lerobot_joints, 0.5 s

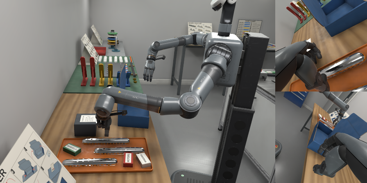R joints 38 82 -47 113 125 -58 -69, 471 -215 153, 0 14 -99, -3 99 14, 35, tips 17 21 124, 26 72 125, 6 72 124, -15 72 121. L joints 17 52 -4 77 85 -80 -66, 549 427 70, 0 -1 -100, -47 88 -1, 28, tips 17 -16 108, 27 -77 109, 6 -44 75, -13 -40 67. Torso joints 703. Base. Camera 173 1364 693, 22 -90 -37, -97 -26 5
{"right_j1.pos": 37.7, "right_j2.pos": 81.8, "right_j3.pos": -46.9, "right_j4.pos": 112.6, "right_j5.pos": 124.6, "right_j6.pos": -57.7, "right_j7.pos": -68.9, "right_grip.pos": 36, "right_thumb_x.pos": 17.3, "right_thumb_y.pos": 21.0, "right_thumb_z.pos": 123.7, "right_index_x.pos": 25.8, "right_index_y.pos": 71.8, "right_index_z.pos": 124.9, "right_middle_x.pos": 5.6, "right_middle_y.pos": 72.1, "right_middle_z.pos": 124.4, "right_ring_x.pos": -14.8, "right_ring_y.pos": 71.8, "right_ring_z.pos": 120.7, "left_j1.pos": 17.1, "left_j2.pos": 51.5, "left_j3.pos": -4.2, "left_j4.pos": 77.5, "left_j5.pos": 85.4, "left_j6.pos": -79.5, "left_j7.pos": -65.8, "left_grip.pos": 29, "left_thumb_x.pos": 17.4, "left_thumb_y.pos": -15.8, "left_thumb_z.pos": 107.8, "left_index_x.pos": 26.7, "left_index_y.pos": -76.7, "left_index_z.pos": 109.0, "left_middle_x.pos": 5.6, "left_middle_y.pos": -43.8, "left_middle_z.pos": 74.7, "left_ring_x.pos": -13.1, "left_ring_y.pos": -40.3, "left_ring_z.pos": 66.7, "t1.pos": 703.2, "forward.pos": 0.0, "left.pos": 0.0, "turn_left.pos": 0.0}

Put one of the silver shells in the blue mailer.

{"right_j1.pos": 37.8, "right_j2.pos": 81.6, "right_j3.pos": -46.9, "right_j4.pos": 112.5, "right_j5.pos": 124.4, "right_j6.pos": -57.7, "right_j7.pos": -68.8, "right_grip.pos": 36, "right_thumb_x.pos": 17.3, "right_thumb_y.pos": 21.1, "right_thumb_z.pos": 123.7, "right_index_x.pos": 26.1, "right_index_y.pos": 72.5, "right_index_z.pos": 124.9, "right_middle_x.pos": 5.6, "right_middle_y.pos": 72.1, "right_middle_z.pos": 124.4, "right_ring_x.pos": -14.8, "right_ring_y.pos": 72.3, "right_ring_z.pos": 120.8, "left_j1.pos": 19.6, "left_j2.pos": 47.2, "left_j3.pos": -7.0, "left_j4.pos": 66.4, "left_j5.pos": 83.7, "left_j6.pos": -75.8, "left_j7.pos": -74.4, "left_grip.pos": 29, "left_thumb_x.pos": 17.1, "left_thumb_y.pos": -15.2, "left_thumb_z.pos": 107.6, "left_index_x.pos": 26.4, "left_index_y.pos": -76.9, "left_index_z.pos": 109.0, "left_middle_x.pos": 5.6, "left_middle_y.pos": -43.8, "left_middle_z.pos": 74.0, "left_ring_x.pos": -13.1, "left_ring_y.pos": -40.3, "left_ring_z.pos": 66.8, "t1.pos": 703.3, "forward.pos": 0.0, "left.pos": 0.0, "turn_left.pos": 0.0}
